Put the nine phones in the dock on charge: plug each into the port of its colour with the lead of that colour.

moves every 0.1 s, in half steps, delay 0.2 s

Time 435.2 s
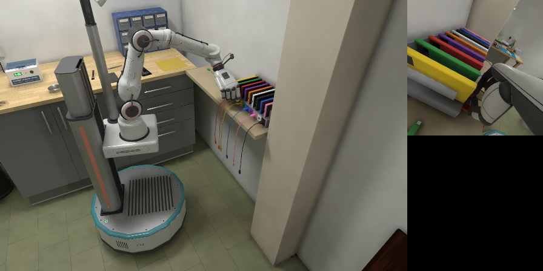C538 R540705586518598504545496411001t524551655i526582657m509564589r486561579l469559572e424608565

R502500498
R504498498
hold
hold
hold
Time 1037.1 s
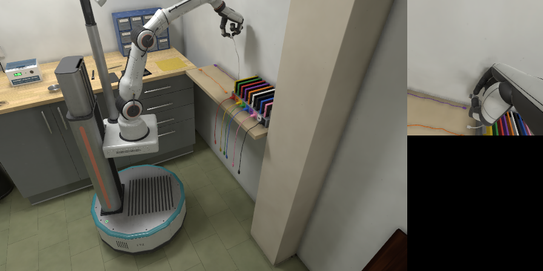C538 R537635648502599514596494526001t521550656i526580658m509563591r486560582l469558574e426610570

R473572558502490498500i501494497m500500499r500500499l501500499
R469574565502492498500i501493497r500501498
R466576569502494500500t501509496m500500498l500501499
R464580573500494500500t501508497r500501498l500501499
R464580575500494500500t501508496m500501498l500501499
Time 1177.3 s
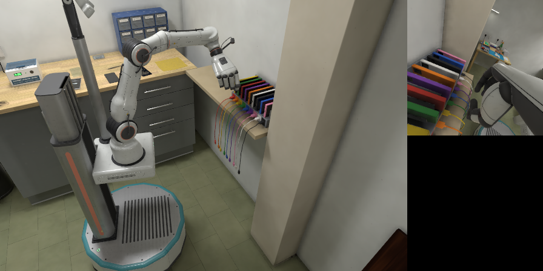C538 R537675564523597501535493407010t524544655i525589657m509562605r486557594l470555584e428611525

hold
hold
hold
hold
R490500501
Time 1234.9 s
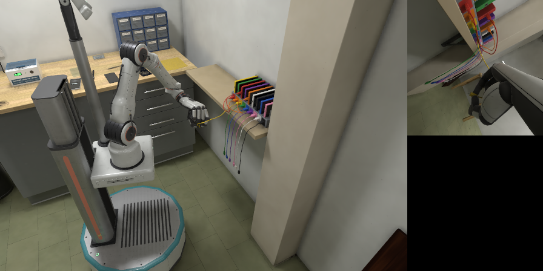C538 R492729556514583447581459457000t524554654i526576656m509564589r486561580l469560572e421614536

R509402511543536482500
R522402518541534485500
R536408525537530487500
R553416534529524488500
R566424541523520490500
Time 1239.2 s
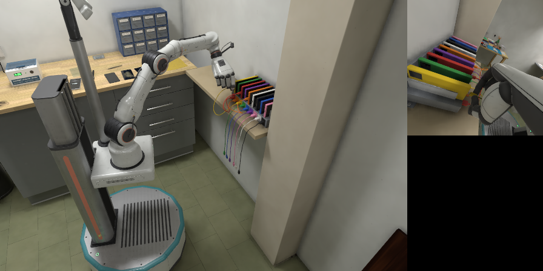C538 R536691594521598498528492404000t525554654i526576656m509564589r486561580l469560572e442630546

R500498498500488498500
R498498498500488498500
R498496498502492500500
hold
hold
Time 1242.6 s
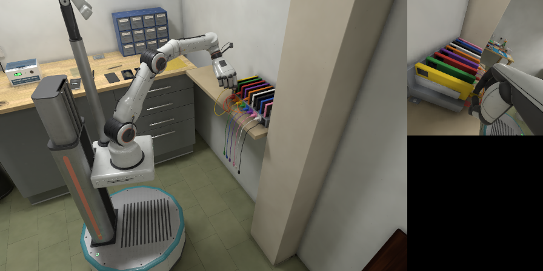C538 R538691595522598500536492407000t524554654i526576656m509564589r486561580l469560572e441628544

R508498499
hold
R506498500
R506496500
hold
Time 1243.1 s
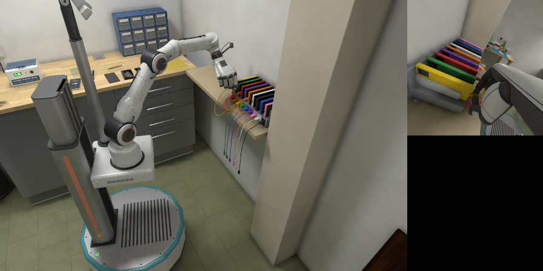C538 R538691595522598500536492407000t524554654i526576656m509564589r486561580l469560572e442628545

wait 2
R500496498t503510496i502490495
R496496494t500500499i500499500
Rt500499500i500501500
R498496496t500499499i500501499
R498496498t500499499i500502499
R498492498t500498499i500502499
R496486496t500493501i499509500m500499506r500497504l501498504
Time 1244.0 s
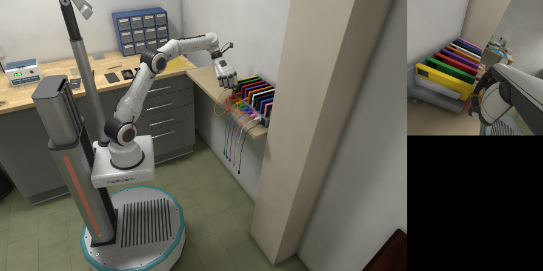C538 R538691594522598500537492407000t524552654i526578657m509564589r486561580l469560572e441627544

R494482495i499508500m500499508r500496505l500498504
R494482497t500497501i499505500m500499508r500498508l501497508
R492486495t501501500m500500509r500499505l500499505
R487482491m500500503l500500505
R478476482t501499500i500502500m500500503r500500503l500500502
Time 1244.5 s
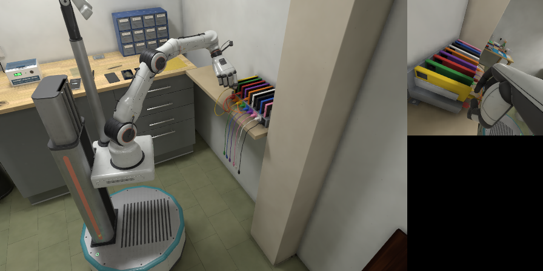C538 R537688594522598500537492407008t524545655i525587656m509563596r486557585l469557577e440627544

R463474469t500497500i500503500m500500503r500500503l501500502
R448476454500500498500r500500503l501500502
R433484439m499500503r500500503l501500502
R420496428498500500500m500500502r500500503l500499502
R411514423494500502500m500500502
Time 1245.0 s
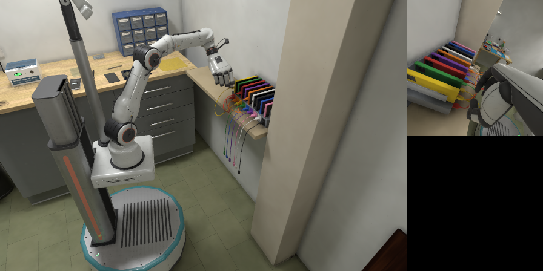C538 R530683588522597501537492407010t524544654i525590656m509562603r486557591l469557582e433619537

R407530419490498505500l501499501
R407548423486492505500
R416562433481488508500
R431576445473482512500
R448584456467478515500
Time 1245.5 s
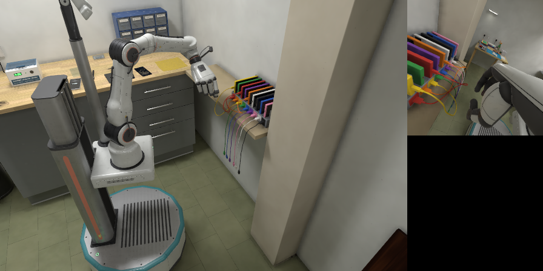C538 R507689567522597497540488409011t524544654i525590656m509562605r486557594l470556584e416607517

R465588467463474517500
R478592474459470519500
R488594481455466520500
R497594484455466520500
R501596486455464520500
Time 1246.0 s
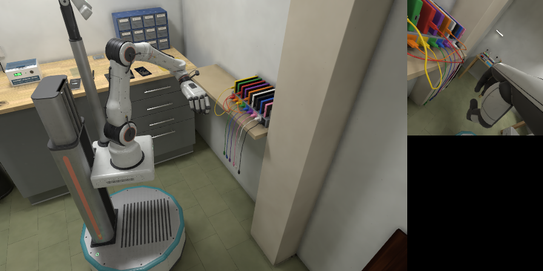C538 R495711555514595471562469428011t524544654i525590656m509562605r486557594l470556584e415607520

R503596490455464520500
R507594491455464520500
R512590495457464520500
R516584499459466517500
R518574503465468515500
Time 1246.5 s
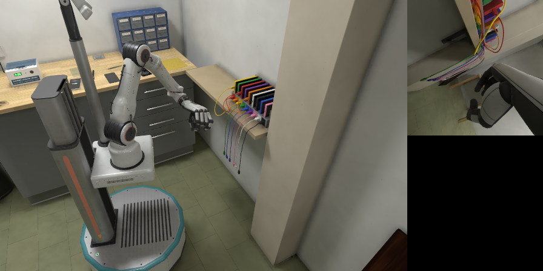C538 R495736550514576436586459470011t524544654i525590656m509562605r486557594l470556584e425618541

R518560503471474512500
R518546503479478510500
R514530505487486507500
R508516503492492505500
hold
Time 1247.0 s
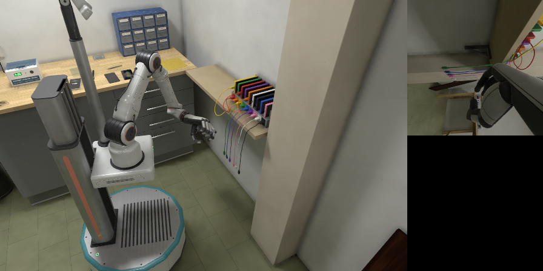C538 R501754550524554419594467507011t524544654i525590656m509562605r486557594l470556584e433634557

R500500498
hold
hold
hold
R506508503496496502500
R515520509490492503500
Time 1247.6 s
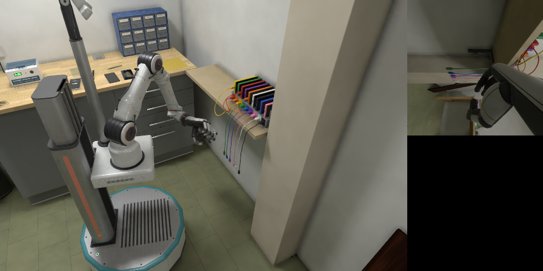C538 R502756551526551418595470511011t524544654i525590656m509562605r486557594l470556584e434636559

R528538518483486507500
R538554527477478510500
R551570532469472513500
R555578536465470515500
R553574534467472515500
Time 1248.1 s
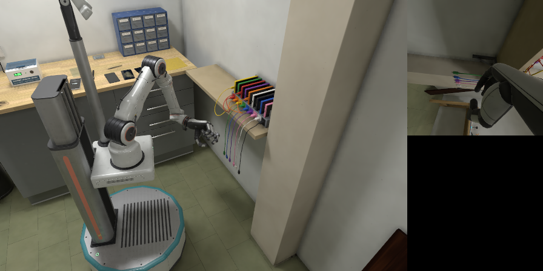C538 R508763555532542415594477524011t524544654i525590656m509562605r486557594l470556584e437645564

R544562528473474512500
R532544519483480509500
R521528512491486507500
R510512505496492502500
hold
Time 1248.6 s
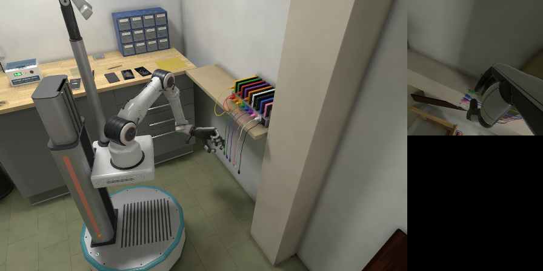C538 R521780563547522415588498548011t524544654i525590656m509562605r486557594l470556584e445665571

hold
hold
hold
hold
hold
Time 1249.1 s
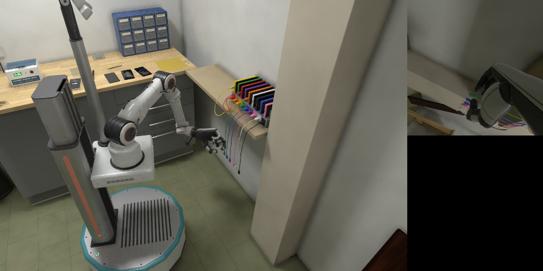C538 R523782564550521416586500551011t524544654i525590656m509562605r486557594l470556584e446666571

R500498500
hold
R500498500
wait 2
R504496496
R511494493500500502500
R521492490
R525492488498500502500
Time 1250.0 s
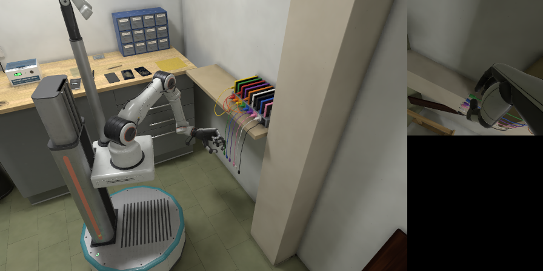C538 R523782565550521416586499551011t524544654i525590656m509562605r486557594l470556584e446666571

R523494482
R516496481
R510496481
R507498485
hold
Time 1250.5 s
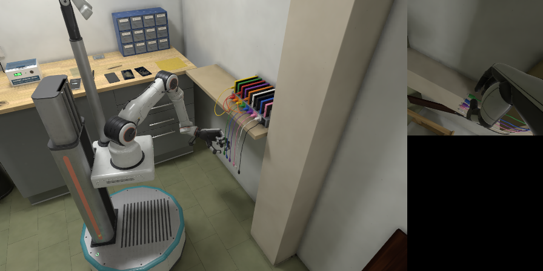C538 R529780561549521416586502551011t524544654i525590656m509562605r486557594l470556584e450665568

hold
Rt500503500i500497500
Rt500505500i500495500
hold
Rt500503500i500495500
